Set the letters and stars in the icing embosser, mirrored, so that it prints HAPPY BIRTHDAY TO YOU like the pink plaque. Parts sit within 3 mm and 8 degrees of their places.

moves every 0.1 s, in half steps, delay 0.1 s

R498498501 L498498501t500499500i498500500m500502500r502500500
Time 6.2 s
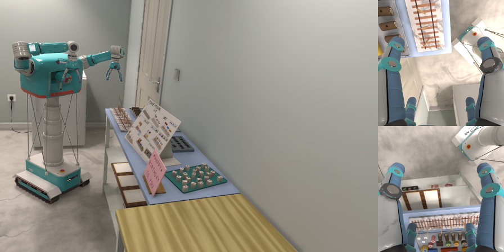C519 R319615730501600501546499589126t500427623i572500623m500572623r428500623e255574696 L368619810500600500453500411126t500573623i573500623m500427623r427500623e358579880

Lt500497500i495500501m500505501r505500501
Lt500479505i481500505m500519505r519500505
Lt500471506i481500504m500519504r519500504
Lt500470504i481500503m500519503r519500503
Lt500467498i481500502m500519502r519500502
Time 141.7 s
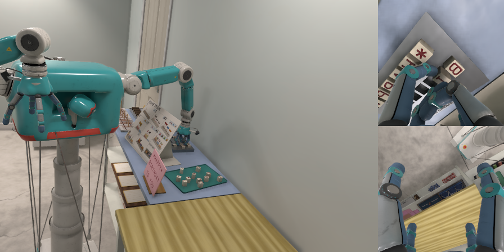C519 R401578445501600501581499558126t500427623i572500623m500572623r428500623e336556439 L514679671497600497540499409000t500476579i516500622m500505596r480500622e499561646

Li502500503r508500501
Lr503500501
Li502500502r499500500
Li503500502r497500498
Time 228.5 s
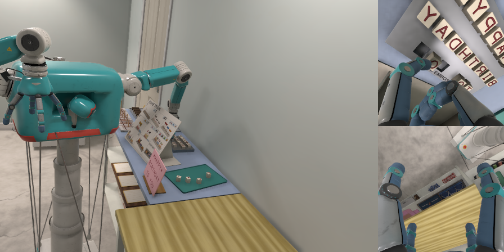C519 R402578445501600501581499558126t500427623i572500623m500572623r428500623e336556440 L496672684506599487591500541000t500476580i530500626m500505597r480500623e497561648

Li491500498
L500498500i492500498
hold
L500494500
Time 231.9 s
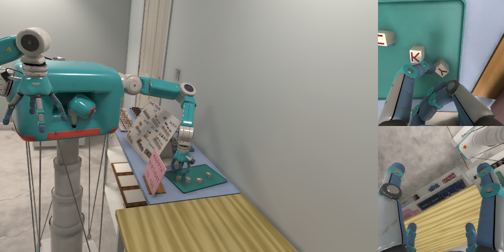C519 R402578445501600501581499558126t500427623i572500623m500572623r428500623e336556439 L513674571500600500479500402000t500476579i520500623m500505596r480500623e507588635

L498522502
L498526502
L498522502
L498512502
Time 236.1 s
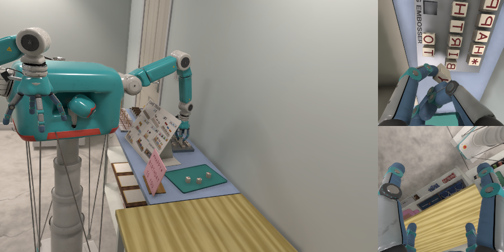C519 R402578445501600501581499558126t500427623i572500623m500572623r428500623e336556439 L510666666501600500518500598000t500476580i515500624m500505597r484500624e493546644

L439514573502424500500
L457516550502448500500
L478520526500472500500
L491524511500488500500
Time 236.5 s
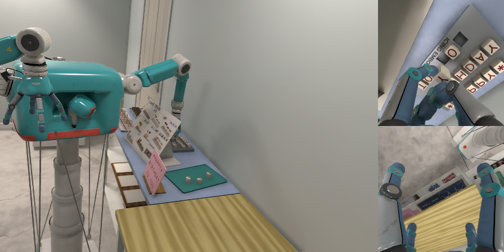C519 R402578445501600501581499558126t500427623i572500623m500572623r428500623e336556439 L498670681500600501465499594000t500476580i515500624m500505597r484500624e495552647

L498526504
L498516502
L498504500
hold
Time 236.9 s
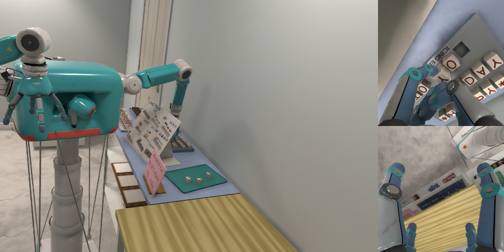C519 R402578445501600501581499558126t500427623i572500623m500572623r428500623e336556439 L497675682500600500460500592000t500476579i515500624m500505596r484500624e497558647

hold
L502500498500496498500
L502502498
L500504498
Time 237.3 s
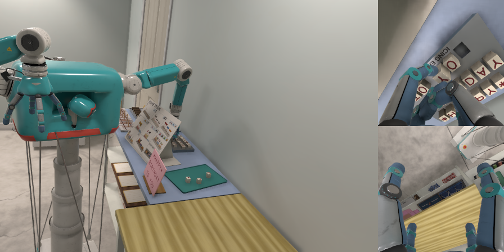C519 R402578445501600501581499558126t500427623i572500623m500572623r428500623e336556439 L497675682500600501459499591000t500476580i515500624m500505597r484500624e497558647

L500504500500498500500
L500506500
L500510500
L500512500
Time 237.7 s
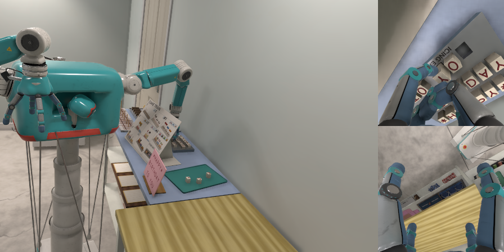C519 R402578445501600501581499558126t500427623i572500623m500572623r428500623e336556439 L497676682501600501457500590000t500476580i515500624m500505597r484500624e498560646

L500516500
L500516500
L500510500i498500499r503500499
L500502500r505500498
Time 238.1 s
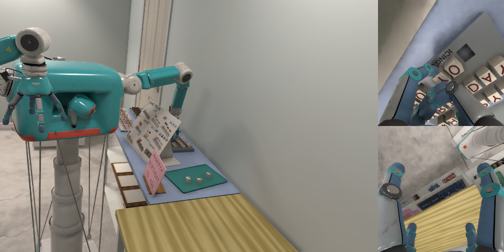C519 R401578445501600501581499558126t500427623i572500623m500572623r428500623e336556439 L497679682501600501457499590000t500476580i514500624m500505597r484500624e499563646

L500498500i496500499r507500498
Li494500497r510500496
Li491500496r512500495
Li489500495r514500494
hold
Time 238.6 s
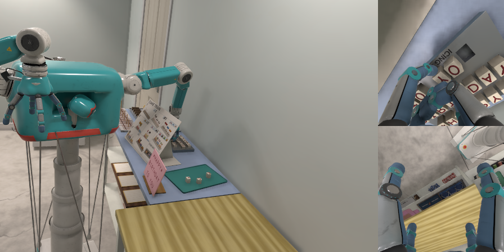C519 R402578445501600501581499558126t500427623i572500623m500572623r428500623e336556439 L497679682501600501457499590000t500476579i516500624m500505597r485500624e499562646

Li504500500r495500500
Li507500500r492500500
Li508500499r492500499
L500498500i505500500r491500500
Li500500501r492500501
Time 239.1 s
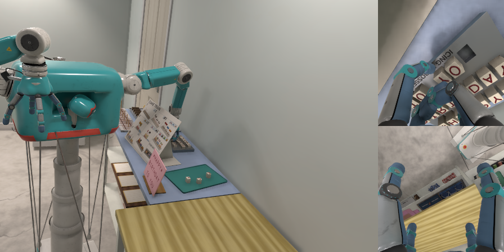C519 R401578445501600501581499558126t500427623i572500623m500572623r428500623e336556439 L497679682501600501457500590000t500476580i522500623m500505597r481500623e499563646

Li497500501r494500503
Lr500500502
Lr506500501
Lr508500500
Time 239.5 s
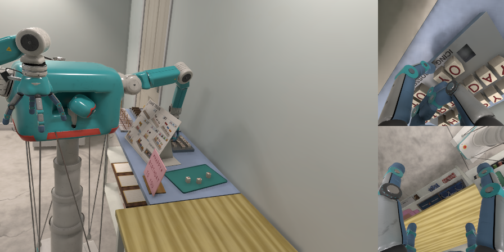C519 R401578445501600501581499558126t500427623i572500623m500572623r428500623e336556439 L497679682501600501457499590000t500476580i520500624m500505597r479500624e499562646

Lr508500500
Lr504500500
Lr501500500
Lr498500499
L498496500r493500499
L498480500r492500499
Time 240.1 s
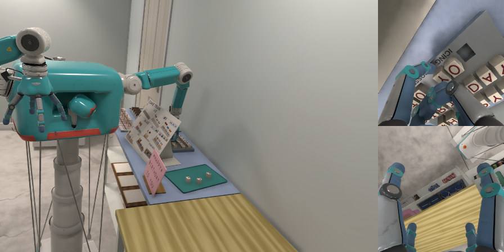C519 R402578445501600501581499558126t500427623i572500623m500572623r428500623e336556439 L497679682501600501457500590000t500476580i519500624m500505597r483500625e499562646

L502460500500502500500r493500499
L515452493500510498500i500500499r499500499
L530454481498524500500r503500499
L558462461500546500500
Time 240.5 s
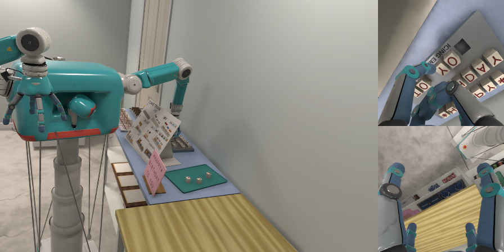C519 R402578445501600501581499558126t500427623i572500623m500572623r428500623e336556439 L498672681501600501460500592000t500476580i519500624m500505597r476500624e496555647

L584474441500566500500i501500500
L595486426500578500500
L594494418500584500500
L584496411500588500500
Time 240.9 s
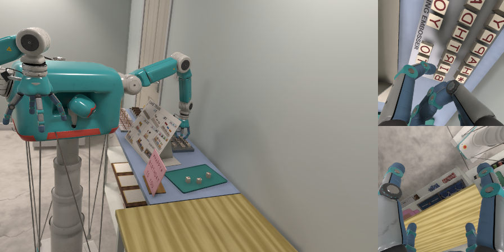C519 R402578445501600501581499558126t500427623i572500623m500572623r428500623e336556439 L514667669501600500505500600000t500476579i520500623m500505596r480500623e494548645

L573498404500590500500
L558498397500590500500
L546498392500590500500
L537498387500590500500
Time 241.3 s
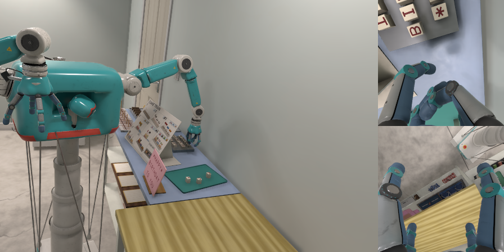C519 R402578445501600501581499558126t500427623i572500623m500572623r428500623e336556439 L531666648501600500566500575000t500476580i520500623m500505597r480500623e497549642

L529496386500590500500
L523498384500590500500
L519498381500588498500
L513498381500588498500
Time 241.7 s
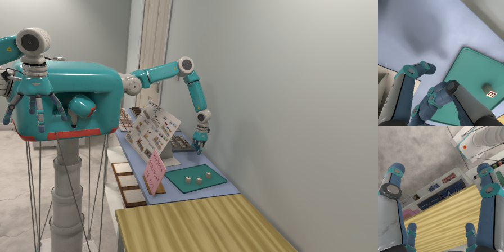C519 R402578445501600501581499558126t500427623i572500623m500572623r428500623e336556439 L537666623500600500599500516000t500476580i520500623m500505597r480500623e500554641

L509498378500590500500
L503502376500590500500
L501504378500586500500
L499506383500580500500
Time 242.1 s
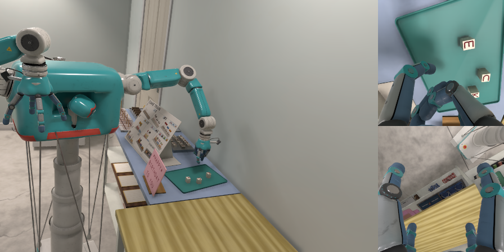C519 R402578445501600501581499558126t500427623i572500623m500572623r428500623e336556439 L540667595500600500586500449000t500476580i520500623m500505597r480500623e505566638

L497508397500572500500
L498512432500548498500
L497514466500524498500
L497520490500510500500
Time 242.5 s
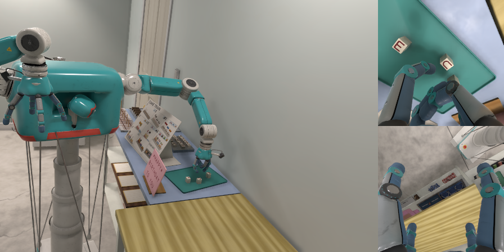C519 R402578445501600501581499558126t500427623i572500623m500572623r428500623e336556439 L540669574500600500550500413000t500476580i520500623m500505597r480500623e510581630

L498522498
L498514502
hold
hold
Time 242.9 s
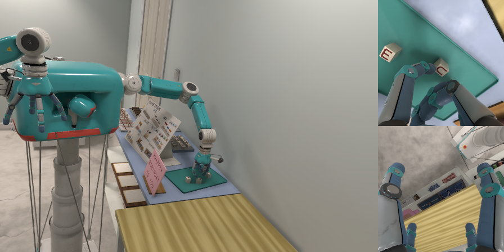C519 R402578445501600501581499558126t500427623i572500623m500572623r428500623e336556439 L539673572500600500546500411000t500476579i520500623m500505596r480500623e511584628

L500496502
hold
hold
L500510500
L500524500500498500500
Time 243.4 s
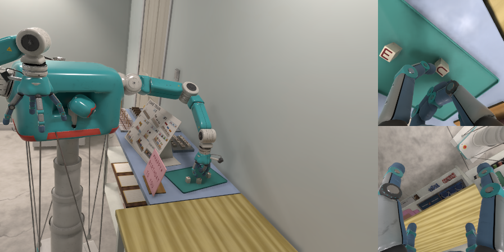C519 R402578445501600501581499558126t500427623i572500623m500572623r428500623e336556439 L540673572500600500546500411000t500476580i520500623m500505597r480500623e511584628

L498528502
L498522502
L498512502
hold
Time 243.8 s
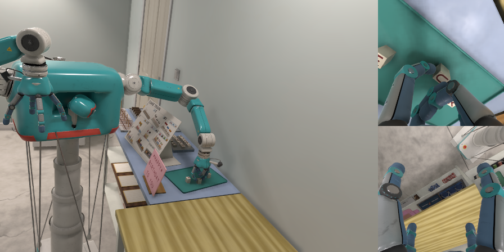C519 R402578445501600501581499558126t500427623i572500623m500572623r428500623e336556439 L539679572500600500547500412000t500476579i520500623m500505596r480500623e511588627

hold
hold
Li494500500r507500500
hold
Li494500500
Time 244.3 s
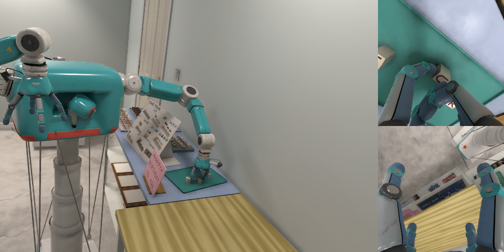C519 R402578445501600501581499558126t500427623i572500623m500572623r428500623e336556439 L539680572500600500547500412000t500476580i518500624m500505597r482500623e511589627

Li495500499r505500499
Li493500498r507500499
Li490500496r510500498
Li488500495r512500496
Li486500494r513500495
Li484500493r514500493
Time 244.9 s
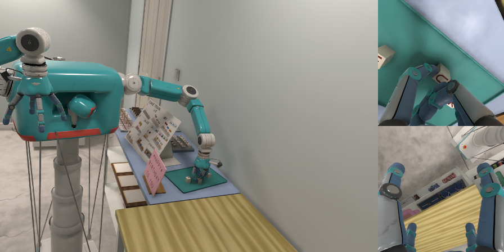C519 R402578445501600501581499558126t500427623i572500623m500572623r428500623e336556439 L539679572500600500547500412000t500476579i516500624m500505596r485500625e510589627

hold
hold
L500478500
L500458500
